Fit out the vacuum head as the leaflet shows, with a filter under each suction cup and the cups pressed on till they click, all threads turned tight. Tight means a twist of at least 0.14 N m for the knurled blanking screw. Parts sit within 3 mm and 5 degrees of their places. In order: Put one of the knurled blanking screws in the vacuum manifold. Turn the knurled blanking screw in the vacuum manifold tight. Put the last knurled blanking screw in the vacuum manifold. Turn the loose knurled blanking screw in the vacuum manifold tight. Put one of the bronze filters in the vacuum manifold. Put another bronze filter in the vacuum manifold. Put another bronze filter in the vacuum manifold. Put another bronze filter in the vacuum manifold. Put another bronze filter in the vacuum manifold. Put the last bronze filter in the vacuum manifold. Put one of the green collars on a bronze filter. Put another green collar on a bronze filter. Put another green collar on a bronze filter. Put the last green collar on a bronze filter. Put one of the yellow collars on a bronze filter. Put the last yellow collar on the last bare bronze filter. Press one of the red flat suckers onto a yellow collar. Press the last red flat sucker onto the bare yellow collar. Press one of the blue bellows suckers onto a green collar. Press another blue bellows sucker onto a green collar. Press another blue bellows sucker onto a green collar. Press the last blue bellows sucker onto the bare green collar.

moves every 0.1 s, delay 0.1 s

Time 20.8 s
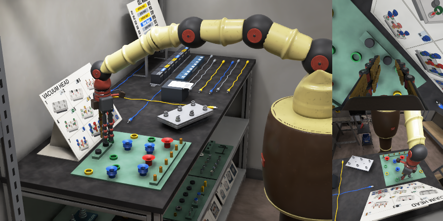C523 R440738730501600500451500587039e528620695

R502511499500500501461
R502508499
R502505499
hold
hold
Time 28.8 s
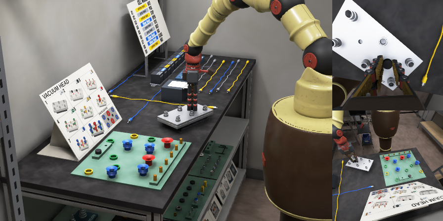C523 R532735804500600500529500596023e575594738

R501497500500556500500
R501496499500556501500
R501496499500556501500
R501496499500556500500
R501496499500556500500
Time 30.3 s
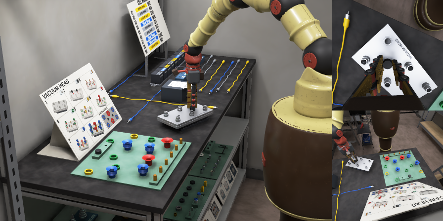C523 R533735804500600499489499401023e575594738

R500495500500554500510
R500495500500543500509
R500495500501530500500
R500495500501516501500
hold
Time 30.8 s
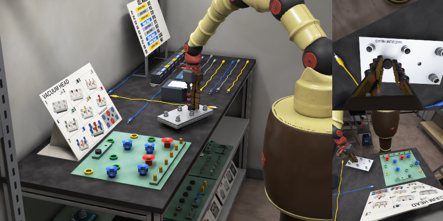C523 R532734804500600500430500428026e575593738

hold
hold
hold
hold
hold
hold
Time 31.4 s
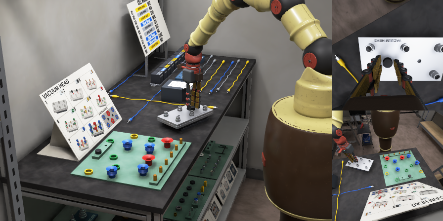C523 R532734804500600500430500429032e575593738

R502498499500478500500
R502498499500456500500
R501498499500445500500
R501498499500445500500
R501498499501445500500
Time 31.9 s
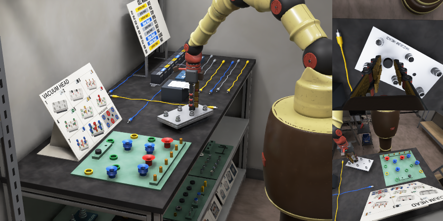C523 R532734804500600499491499400032e575594738

R501498499501445500500
R501498498500444500500
R501498499500444500500
R501498499500445500500
R501498499500445500500
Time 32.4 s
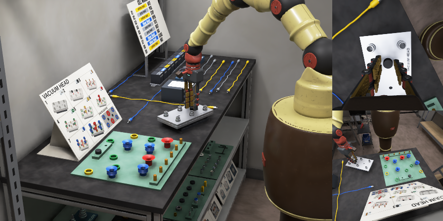C523 R532734804500600500577500437032e575594738

R501498499500444500500
R501498499501444500500
R501497499501445500500
R501498498500445500500
R501498499500445500500
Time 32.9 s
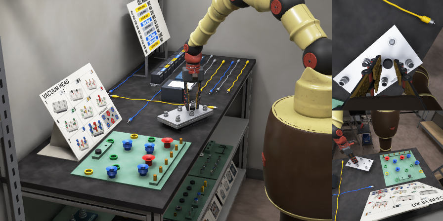C523 R532734804500600500596500529032e575594738

R502498499500444500500
R501497499500444500500
R501498499500445500500
R501498499501445500500
R501498499501445500500
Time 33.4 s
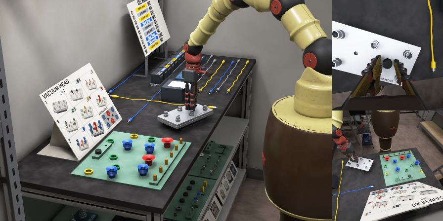C523 R532734804500600500529500596032e575594738

R501498499500444500500
R501498499500444500500
R501498499500445500500
R501498499501445500500
R501498498501444500500
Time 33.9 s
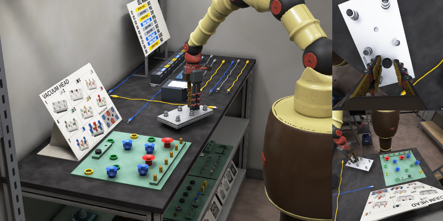C523 R532734804500600500445500583032e575594738

R501498498500446500468
R501497499500457500500
R501498499500471500500
R501498499500485500500
hold
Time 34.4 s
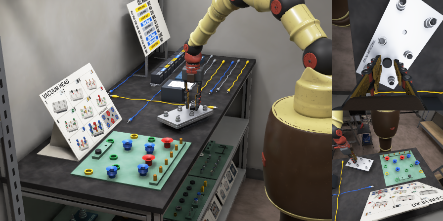C523 R532734804500600500403501523031e575594738

hold
hold
hold
hold
hold
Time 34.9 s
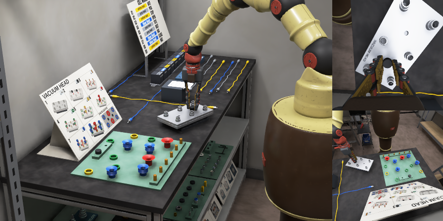C523 R532734804501600500402501522023e575594738

R501498499500522501500
R501498499500543501500
R501498499500555501500
R500498499500555500500
R500498499500556500500
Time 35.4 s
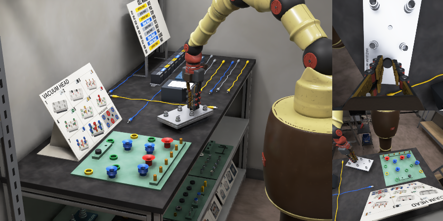C523 R533734804500600500431500572023e575594738

R500498499501556501500
R500498499500556501500
R500498500500555501500
R500498500500555500500
R500498500500555500500
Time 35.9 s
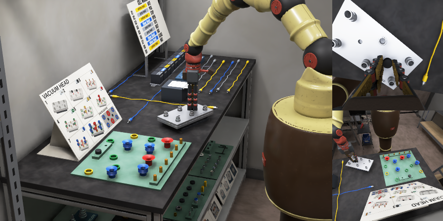C523 R533734804501600500530500595023e575594738

R500498500500556501500
R500498500501556501500
R500498500501556501500
R500498500501555501500
R500498500500555500500
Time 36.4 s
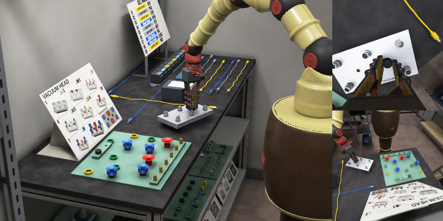C523 R533734804500600500596500528023e575594738

R500498501500556500500
R500498501501556501500
R501498501501556500500
R501498501501555500500
R501498500501555500500
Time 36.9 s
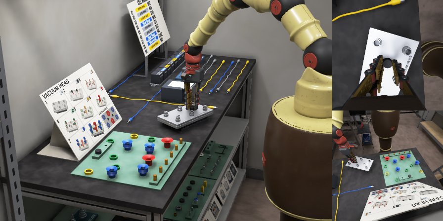C523 R532734804501600499576499436023e575594738

R501498500501556500500
R501498500501556500500
R501498500501556500500
R501498500500555500500
R501498500500555500500
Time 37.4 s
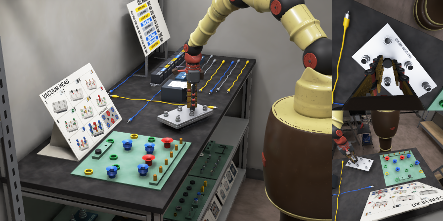C523 R532735804500600499489499401023e575594738

R501498500501554500510
R501498500501543500509
R501498500500530500500
R501498500500516500500
hold
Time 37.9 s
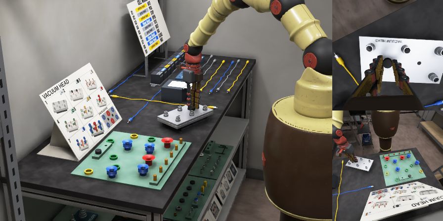C523 R532735804500600500430500428026e575594738

hold
hold
hold
hold
hold
R501498499500478500500
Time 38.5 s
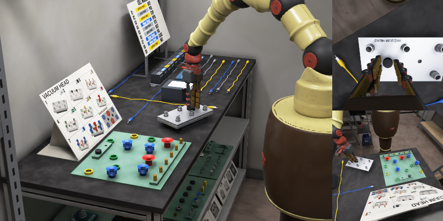C523 R532735804500600500430500429032e575594738

R501498499500456500500
R501498499500445500500
R502498498500445500500
R502498498500445500500
R501498499500444500500
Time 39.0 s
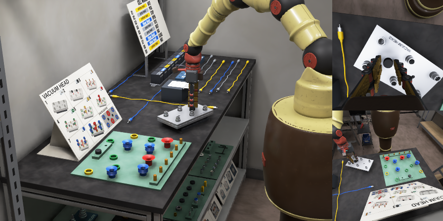C523 R532735804501600500500500400032e575594738

R501498499500444501500
R501498499500445501500
R502498499500445500500
R501497499501444500500
R501497499501444500500
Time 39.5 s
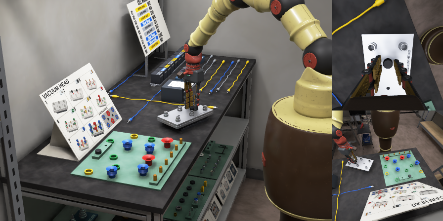C523 R533735804500600500583499445032e575594738

R501498499500445500500
R501498499500445500500
R501498499500445500500
R501498499500444500500
R501498499500444500500
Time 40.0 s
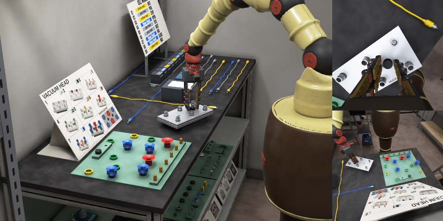C523 R532734804500600500592500538032e575594738

R501498499501444500500
R501498499501445500500
R501498498500445500500
R501498499500445500500
R501498499500444500500
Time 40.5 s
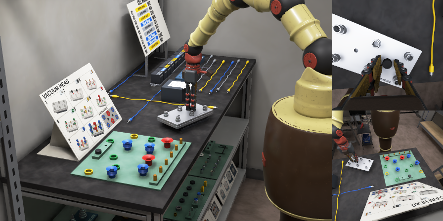C523 R532735804500600500529500596032e575594738

R501498499501444500500
R501498499501445500500
R501498498500445500500
R501498498500445500500
R501498499500446500468
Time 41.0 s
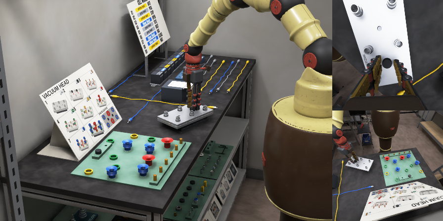C523 R532735804500600500429500571032e575594738

R501498499500457500500
R501497499500470500500
R501498499500485500500
hold
R501498499
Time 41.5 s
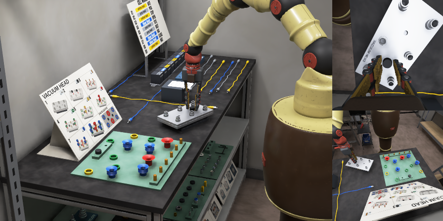C523 R532735804501600500402501522024e575594738

R501498499501500501500
hold
hold
R501498499500500500500
hold
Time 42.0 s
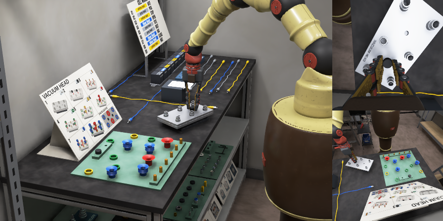C523 R533735804500600500402500522023e575594738

hold
R501498499500522500500
R501498499500544500500
R501498499500555500500
R500498499500555501500
R500498499500555501500
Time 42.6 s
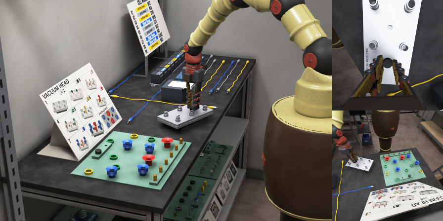C523 R533735804500600500438500578023e575594738

R500498499500555501500
R500498499500556500500
R500498500500556500500
R500498500500556501500
R500498500500555501500
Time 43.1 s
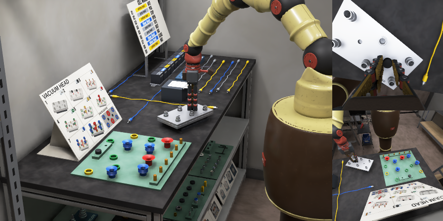C523 R533735804501600500521500598023e574594738

R500498500500555501500
R500498500500556501500
R500498500500556501500
R500498500501556501500
R500498500501555501500
